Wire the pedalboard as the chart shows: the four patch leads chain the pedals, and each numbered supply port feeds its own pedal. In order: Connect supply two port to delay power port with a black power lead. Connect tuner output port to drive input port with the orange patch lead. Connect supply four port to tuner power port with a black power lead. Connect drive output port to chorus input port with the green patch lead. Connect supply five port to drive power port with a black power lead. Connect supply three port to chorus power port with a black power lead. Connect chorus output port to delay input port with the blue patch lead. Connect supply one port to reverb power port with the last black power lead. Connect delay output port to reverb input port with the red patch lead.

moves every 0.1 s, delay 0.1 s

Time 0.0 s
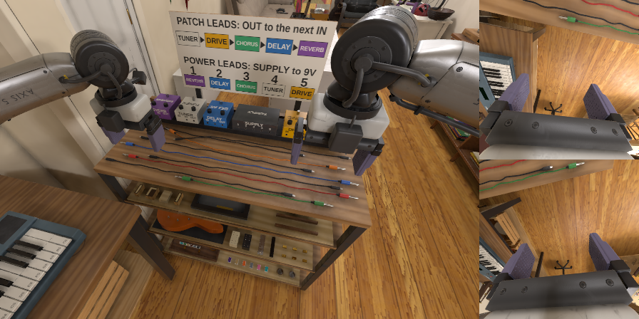C547 R537570312500600500597500476094e598539260 L443584340500600500597500476094e382550288

hold
B504500502
B515500506
B529500511
B543500517
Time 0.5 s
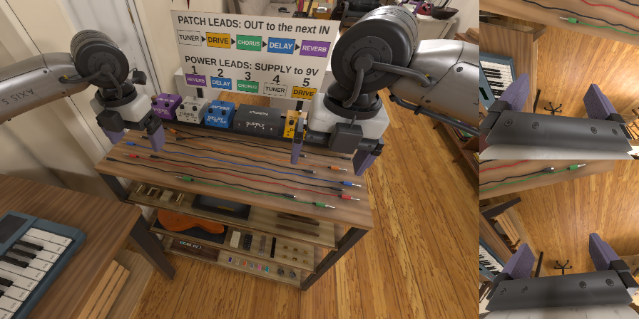C548 R537571312500600500597500476094e598539259 L443584339500600499597500476094e382550287

B554499521
B561498524
B563497525
B561497524
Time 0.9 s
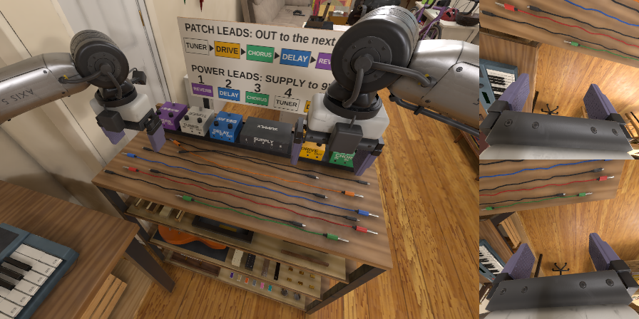C547 R537570312500600500597500476094e598539256 L443584340500600500597500476094e381550285

B554496521
B544495518
B532496513
B515499507
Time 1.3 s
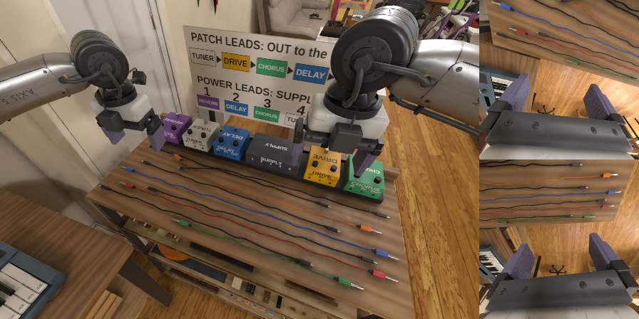C547 R537570313500600500597500476094e598539257 L443583340500600500597500476094e381550286

hold
hold
hold
hold
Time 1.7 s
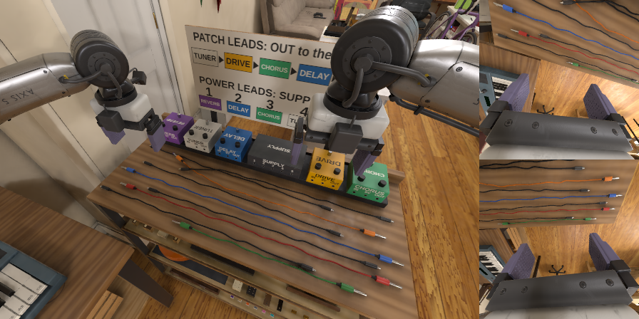C547 R537570312500600500597500476094e598539260 L443584339500600499597500476094e382550288

hold
hold
hold
hold
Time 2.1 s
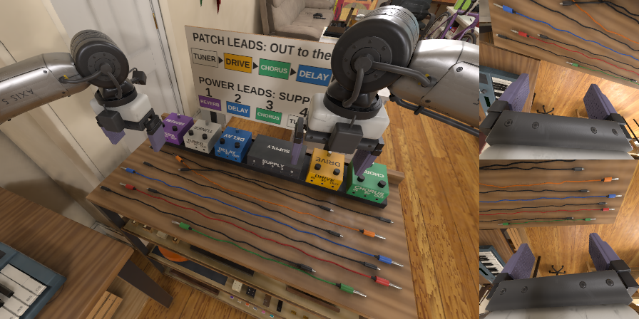C547 R537570312500600500597500476094e598539260 L443584340500600500597500476094e382550288

hold
hold
hold
R500505500e500505500 L500505500e500505500
R500513500e500513500 L500513500e500513500
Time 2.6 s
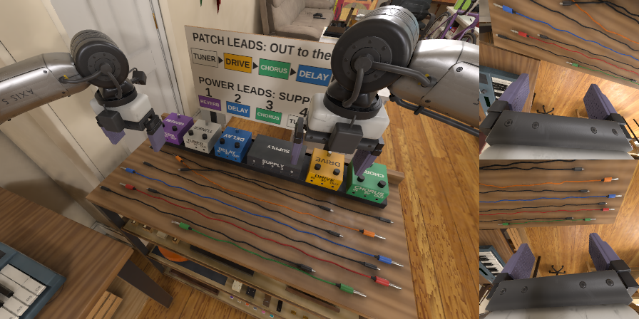C547 R537570312500600500597500476094e598539260 L443584340500600500597500476094e382550288

R500522500e500521500 L500522500e500521500
R500526499e501525500 L500526499e500524500
R500527500e501525500 L500527500e499525500
R500525500e501524500 L500525500e499524500
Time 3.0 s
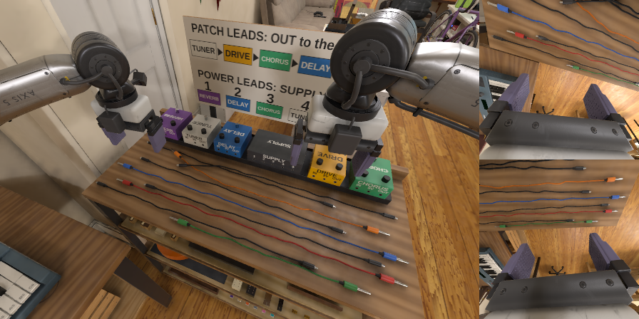C547 R537571312500600500597500476094e598539260 L443584340500600500597500476094e381550288

R500519500e500521500 L500519500e500521500
R500511500e499514499 L500511500e501515500
hold
hold
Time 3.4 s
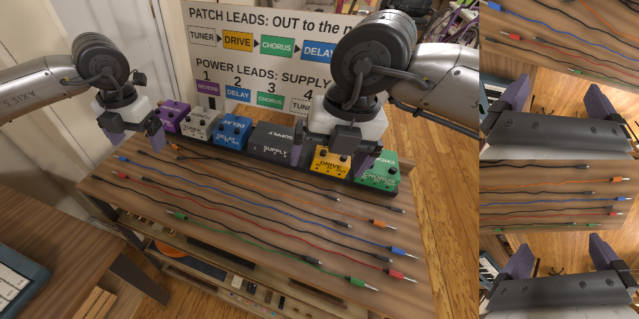C547 R537571312500600500597500476094e598539260 L443584340500600500597500476094e381550288

hold
hold
R501501500500501500460 L500501500500499500460
R508505501501506500460 L501505504500492500460
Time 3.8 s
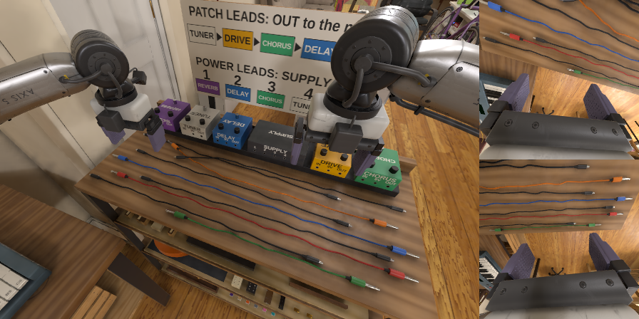C547 R537570312500600500597500476094e598539260 L443584340500600500597500477094e382550288

R516511502502512501460 L503509510500484499460
R527518503503520502500 L506513515501477499500
R536523504504526503460 L507515518501471499460
R541526504505530503460 L507517519501469499460
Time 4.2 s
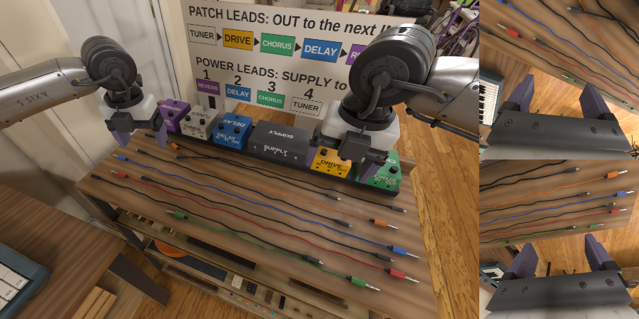C547 R546576314498600504590503456076e603541257 L445588344501600501600499502074e383551289

R543526505506531503460 L507517519501468499460e512501508
R543527505505531502460 L507517519501468499460
R543527505505531502463 L506516520501468499465
R542526505505531503500e522512480 L506517520501468499500
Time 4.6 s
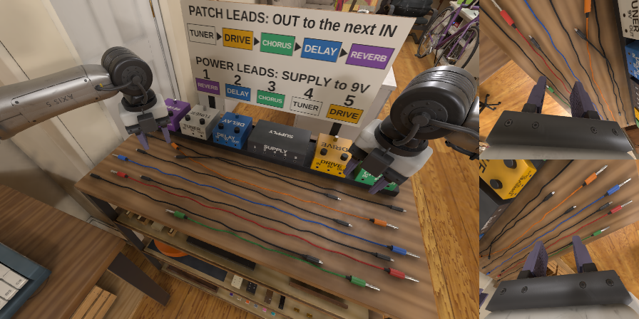C547 R563587315498599512562510422040e616547249 L448594352502600502588498547038e389552293

R543526505506531503500e521511479 L506517519502468499500
R543526504506532503500 L507517519502469499500
R543527504505532503500 L507517519501469499500
R543527505505531503500 L506517520501468499500
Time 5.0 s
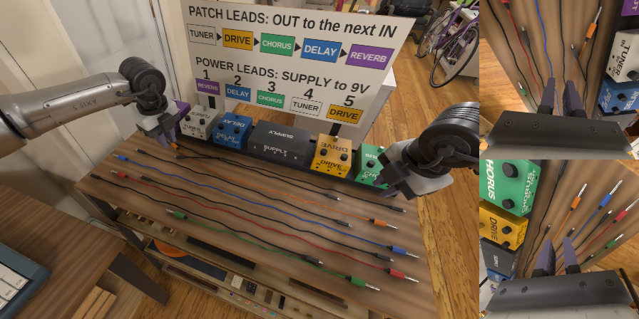C547 R581598317501598520520519404017e624553241 L450602361502600504558495581017e394555297

R542526505505530502500 L506516520501468499500
R537523504505526502500 L506516518501470499500
R530519503504522502500 L506514516501473499500
R521512502503516501500 L504510512501480499500
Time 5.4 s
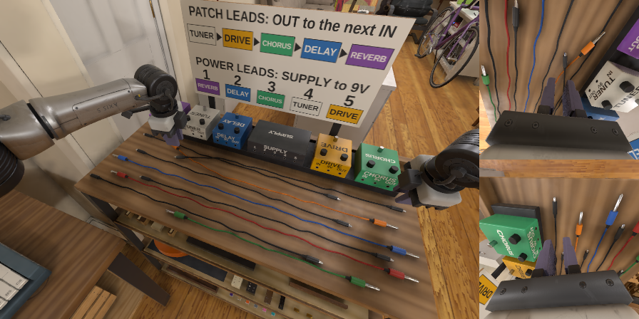C547 R598608319507597525479526406017e630559235 L453609368500600506517494598017e402558301

R513508501502510500500 L502506508501487500500
R506504501 L501503504501494500500
R502502500500501500500
hold
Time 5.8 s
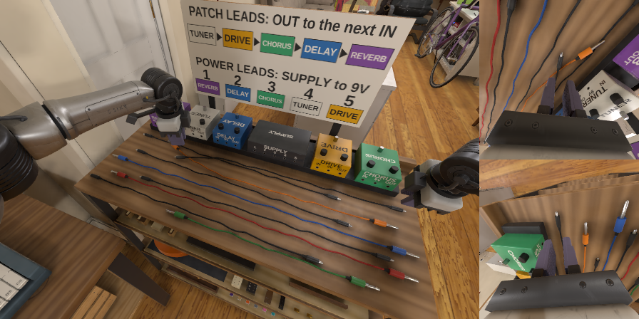C547 R603611320509596526467528410017e631561233 L454611371500600507500493600017e405559303

R500500500 L500500500500500500500
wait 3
R501511503499501500500 L500512501
R502523506e497506508 L500525501e502508502
R503533508498500501500e495510511 L500534501
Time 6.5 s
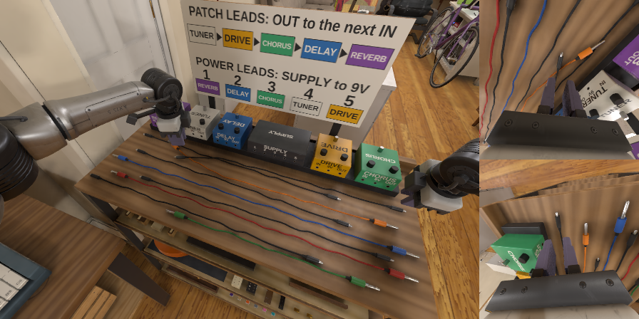C547 R603613320509596526467527410017e631562233 L454612372500600507500493600017e405560303

R503534509498500501500 L501534501
R503529507 L500531501
R502521505 L500522502
R501514504 L500515502
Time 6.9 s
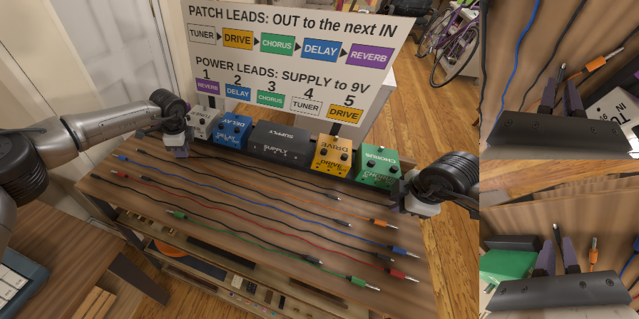C547 R604626323509597523466525409017e629567238 L454626372500600507500493600017e406566304

R501510503 L500510501
R501505501 L500505500
hold
hold
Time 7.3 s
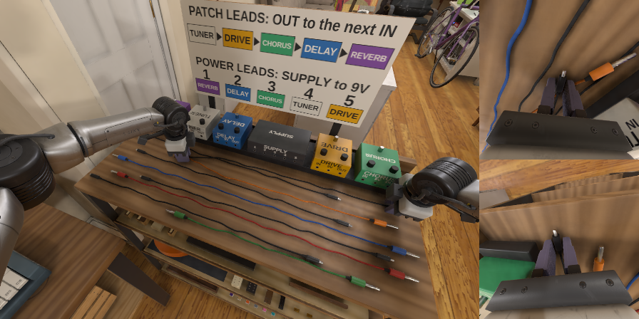C547 R605630325509597523466525409017e629569239 L454631373500600507500493600017e407568304

R500501500500500500483 L500500500500499500483
hold
L500500500500500500500
hold
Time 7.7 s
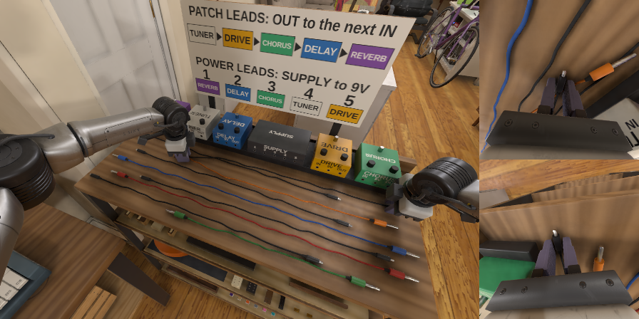C547 R605630325509597523466525409017e628569239 L454631373500600507499493600017e407568304

hold
hold
hold
R500501499
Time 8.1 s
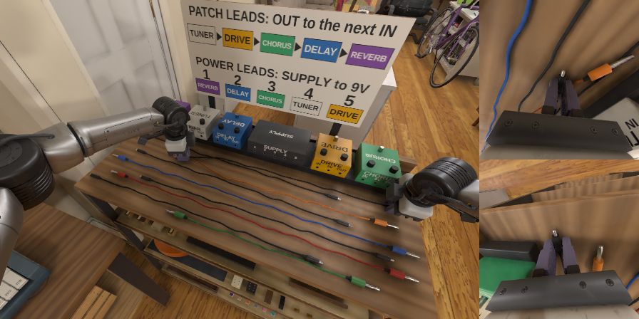C547 R605630325509597523466525409011e628569239 L454631373500600507500493600010e407568304

hold
hold
R499499499 L500499499
R496491495500499500500 L502490499500501500500
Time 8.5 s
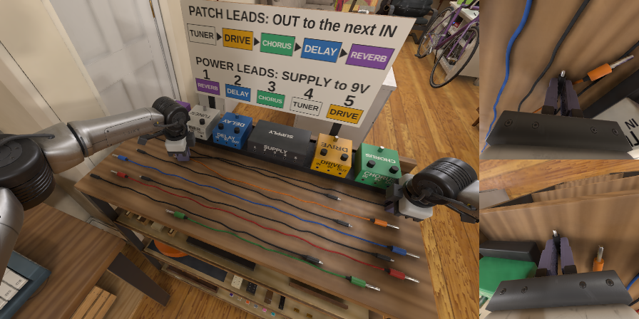C547 R605630325509597523466525409010e629569239 L454631373500600507500493600010e407568304

R492479492500497500500 L504478498500503500500
R484464490500494500500 L508463497500508500500
R473457490500489500500 L511457496500513499500
R462466498500483501500 L514464497501521499500
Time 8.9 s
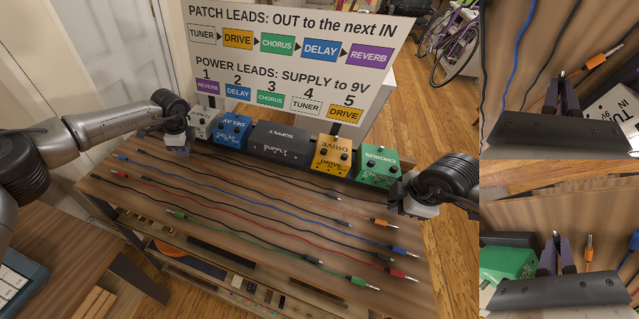C547 R601622322508597524470525408010e630565237 L456622372500600507505493600010e407564304

R455480509500477501500e487489517 L514479497501527499500
R452492517501475500500e481493526 L514492497501531499500
R452496520501474500500 L514497498501531499500
R452499520501474501500 L514500498500531498500
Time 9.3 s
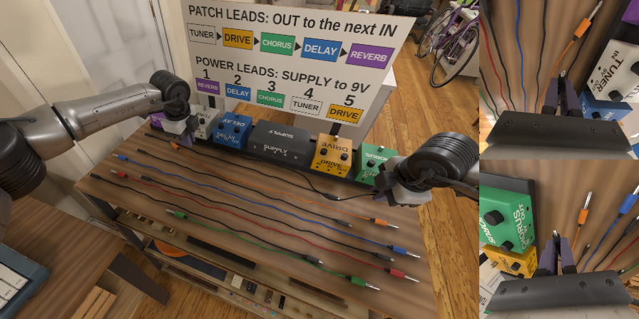C547 R584612324500597526499526403010e625560242 L461611370505600508540491591010e408560304

R452499520501475501500 L514500497500531498500e506501502
R452499520501475501500 L513500497501531498500
R452499520502474501500 L514498497502532499500
R453499520502474501500 L514499497501532499500
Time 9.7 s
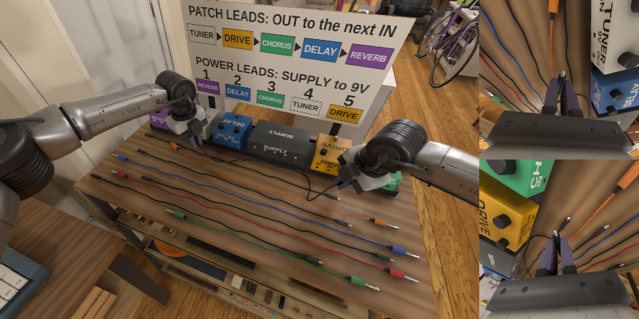C547 R564612332490596525534527410010e615562254 L467611369510599505576489565010e410561305

R453498519501475501500 L514499497501531498500
R453499519501475500500 L513500497501531498500
R452499519502474500500 L513499497501531499500
R453499519501475501500 L513499497501531499500
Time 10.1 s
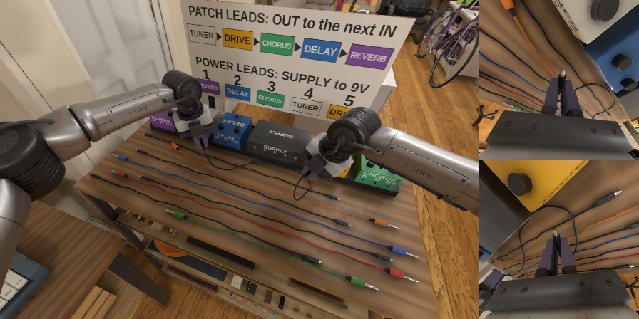C547 R544611341480596520564528429010e602564265 L473611368514599501596486524010e413563306

R455500519501477501500e457504522 L515500497501530499500
R457501519501481500500 L516502496501526499500
R461504519501486500500 L518505497501521499500
R471513518501490500500 L516514501500516499500
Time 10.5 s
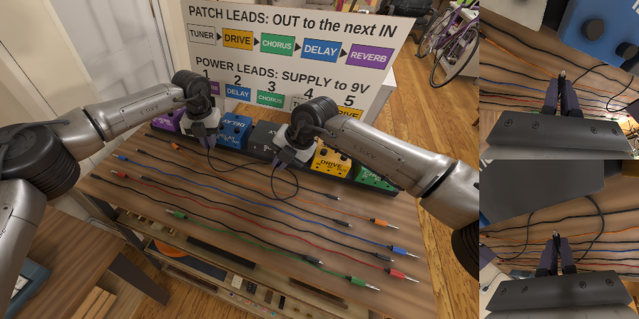C547 R525611349474595514584530454010e583567275 L479611367515599497597485482010e418565307

R483522517501493500500 L514522505500511499500
R493522513501496500500 L510522506500507500500
R497515508501498500500 L506516504
R499508504 L503508503501501500500
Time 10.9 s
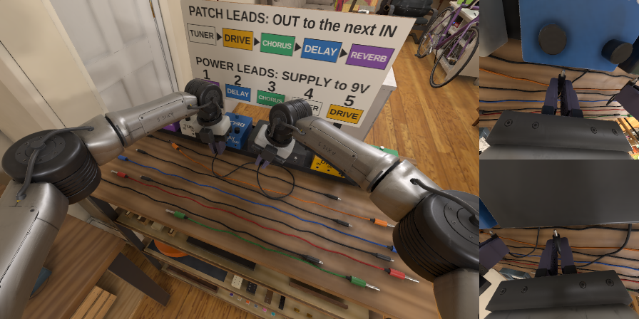C547 R516618356472595511588530464010e570572279 L485618368515599494592484465010e425570308

R500503502500500500500 L500504502
R500501501
hold
hold
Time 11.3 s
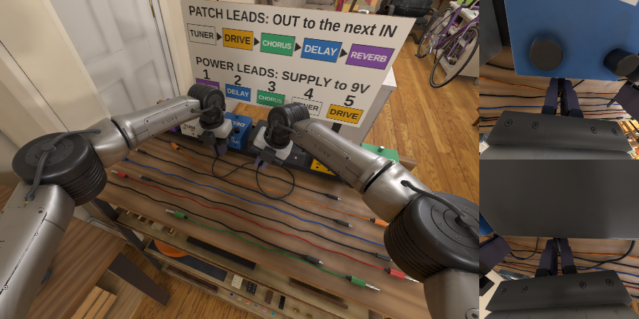C547 R516620357472595511588530465010e568574280 L486621369515599495592484464010e426571309

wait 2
R501499503 L501500502
R502499505 L502500504
R502500506 L502499505
R502500506 L502499506500501500500
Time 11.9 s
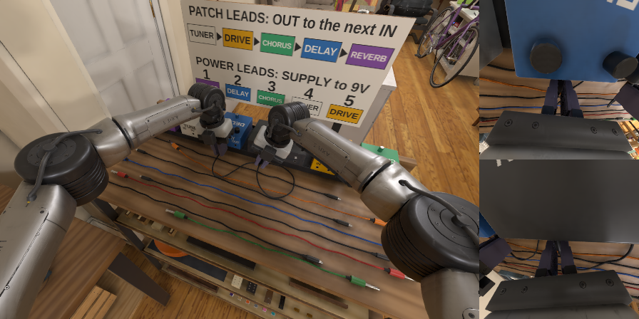C547 R516620358472595511588530465010e567574280 L486621369515599494592484464010e427571309

R502499506 L503499506
R503499506501500500500 L503499507
R504498508 L503498508
R505497510 L504498509501499499500
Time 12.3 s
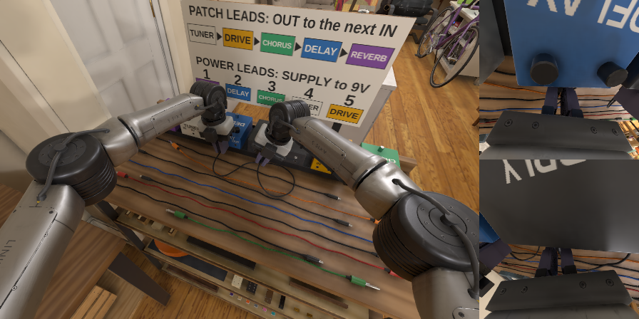C547 R517620360472595511589530465010e564574281 L487620372515599494592484463010e431571309

R505497511 L504498510502499499500
R505497511 L504497511
R505497511
R504497509502500499500 L503497508
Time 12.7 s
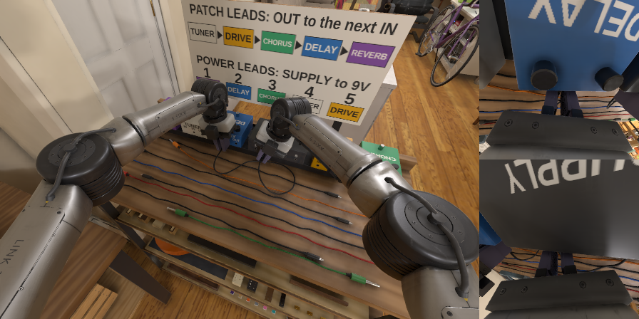C548 R518620362471595511589530465010e560574282 L487620374515599494592484464010e435571310

hold
hold
R502498504502501500510 L501499503501500499510
R500499501502501500507 L500500500501500499507
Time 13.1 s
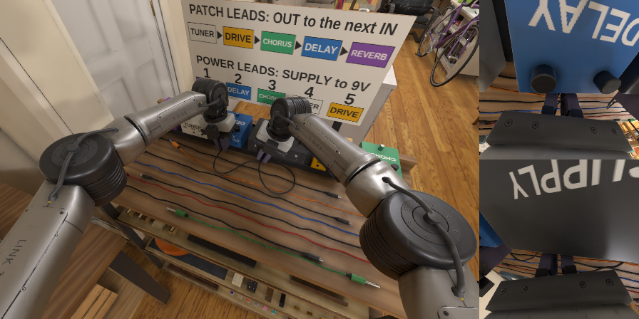C548 R518620362472595511589530465010e560574282 L488620374515599494592484464010e436571310

R500500500 L500500499
R500499499 L500499499
R501492494 L497491497
R506483489 L492482494
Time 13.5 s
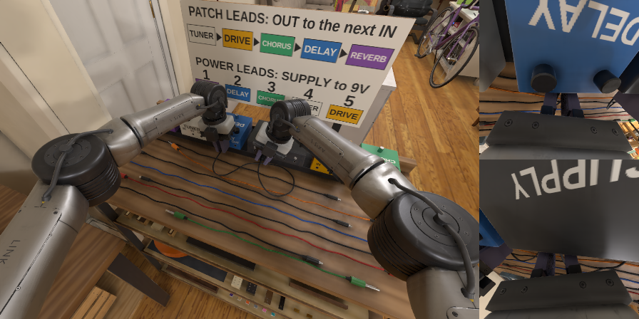C547 R518620362472595512589531465017e563574281 L487620373515599495592484464016e432572309

R517479481 L477477491e469483496
R529480473 L461479489
R540487467 L447487488
R546494464 L441495488
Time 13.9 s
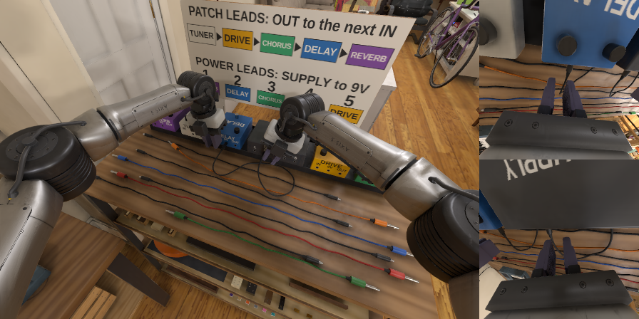C547 R524612354472595513589531465017e577569277 L478612370516599496592484464017e421566307

R548499465 L440498489
R547498467e551495470 L442499491
R540498472 L451499492
R532498478 L460499494
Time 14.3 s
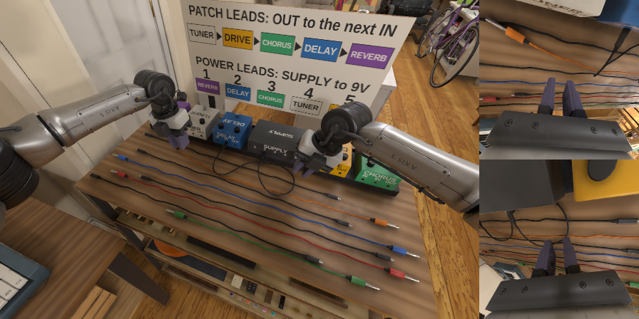C547 R543610340472595513589531465017e601567266 L454610366516599495592484464017e399565301

R522500484 L472499496
R514500490 L482499497
R507500495 L492500499
hold
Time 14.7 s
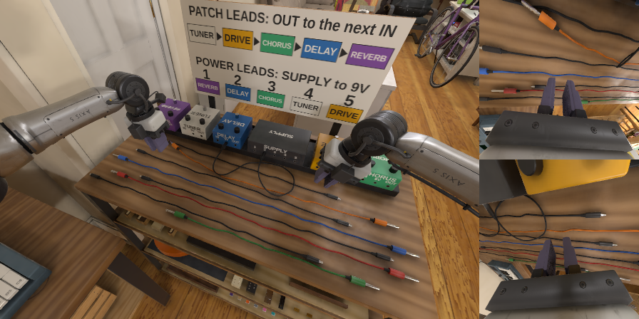C547 R554610333472595513589531465017e612567258 L441610363516599495592484464017e390566297

L500500500
hold
B500500499
B500500489
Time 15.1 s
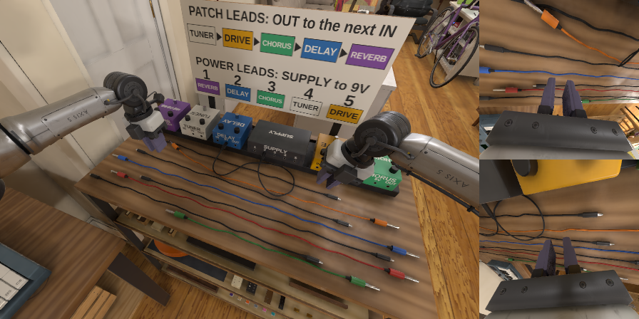C547 R554610332472595513589531465017e612567258 L441610363516599495592484464017e390566296

B500500472
B500500457
B500500454
B501500463
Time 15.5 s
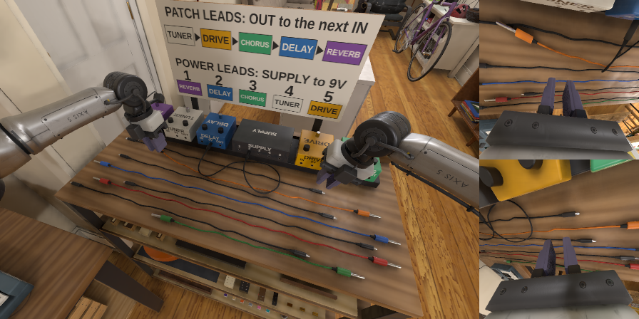C547 R554610332472595513589531465017e610567260 L441610363516599495592484464017e388566295

L498500500 B501500481
hold
hold
hold
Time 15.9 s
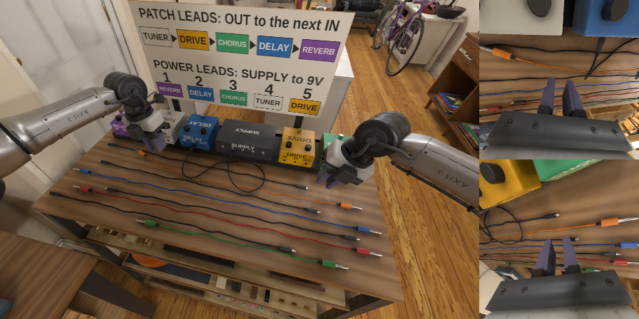C547 R554610333472595513589531465017e612567258 L440610363515599495592484464017e390566297

hold
hold
hold
hold
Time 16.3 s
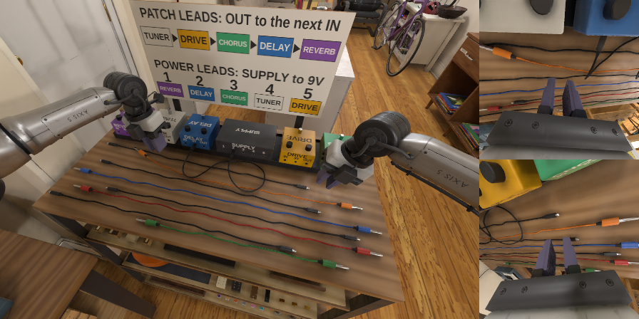C547 R554610332472595513589531465017e611567258 L441610363516599495592484464017e390566296

hold
hold
R503500499498507499503 L497500502500494500503
R506500498497515498500 L492500503500487500500
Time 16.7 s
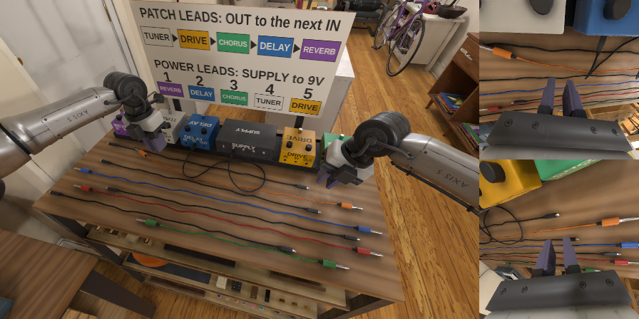C547 R554610332473595513587530462017e612567258 L440610364516599495593484466017e390566296

R509501497495522498500 L488500505500480500500
R511501497494526498500 L486501506500476499500
R512500497494528497500 L485501507500474499500
R512500496494528497500 L484501507500473500500
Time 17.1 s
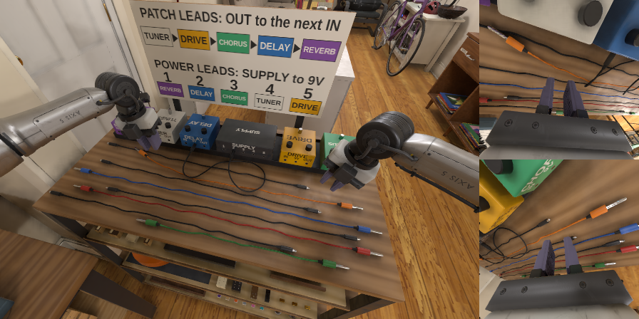C547 R558610331480597514572524435020e612565257 L436611366517599500598483493020e387566295

R512501496494528497500 L484500507500473500500
R512500496494528497500 L484500507500473499500
R512501496494528497500e499490499 L484500507500473499500
R512501496494528497500 L483501506500474500500
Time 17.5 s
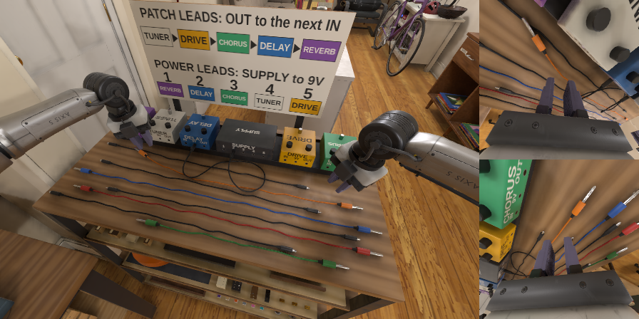C547 R563610330489599511541515410020e613562256 L429611368517598506593482532020e384567293

R512500496494528497500 L484501506500474500500e495496496
R512500495493528497500 L484501507500474500500
R511500496494527497500 L485500506500475500500
R510500496495524497500 L487500505500478500500
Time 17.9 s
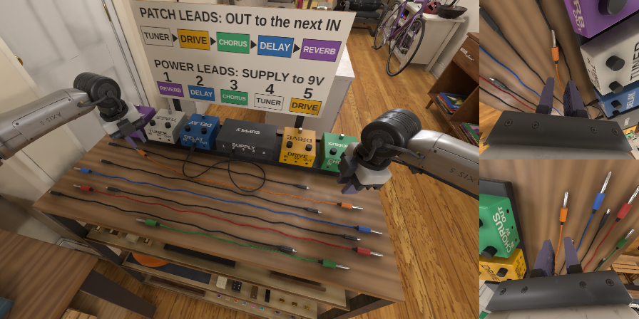C547 R568611328497600505502505400020e612559256 L422611371513598512575482564020e382565292

R507501496496518498500 L491500504500485499500
R504500497497511499500 L494501503500491499500
R502500499498506499500 L497500501500495500500
L499500500
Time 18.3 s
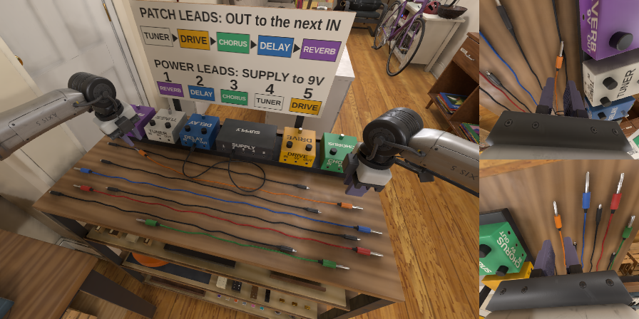C547 R571611326500600500479500402020e612558256 L418611373511598514560482578020e381566291

hold
L500500500500500500500
L500500500
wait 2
R500512500 L501512502
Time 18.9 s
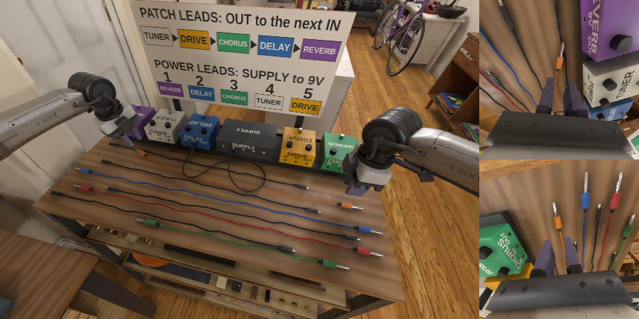C547 R571611326500600500478500402020e612558256 L418611373511598514559482578020e381565291

R500525500 L502524503
R500534500 L504534504
R500535500 L504535504
R500530500 L503530504
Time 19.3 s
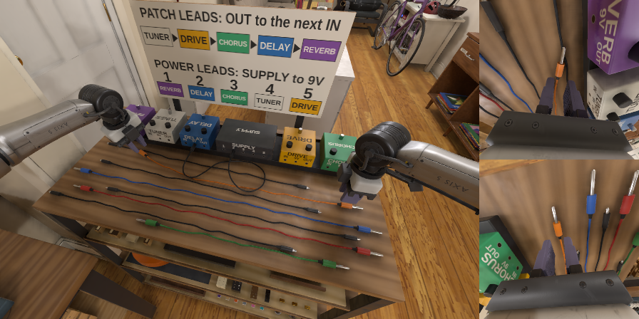C547 R571621327500600499478500402020e612562257 L420621374511598514559482578020e382569292

R500522500 L502522503
R500514500 L502514502
R500511500 L502510502
R500505500 L501505501
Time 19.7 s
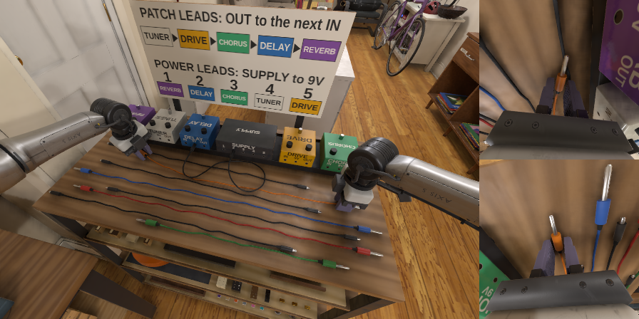C547 R571630326500600500478500402020e612568258 L420630375511598514559482578020e385574294

hold
hold
R501500500500500500480 L500501500500500500480
hold
hold
